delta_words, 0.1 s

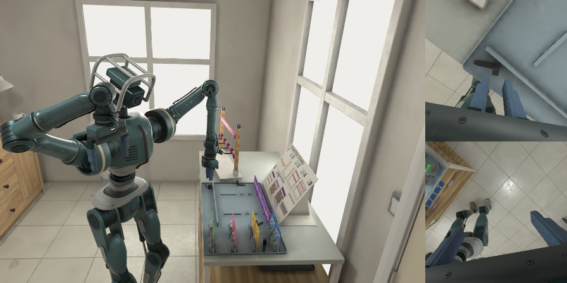R -304 424 844, 0 100 -1, -52 0 -85, 110. L 11 848 1505, 0 100 0, 52 0 -86, 23. Base. Camera 933, 1 38 92, 100 -3 0

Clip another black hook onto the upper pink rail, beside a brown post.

R right 0 L down 3
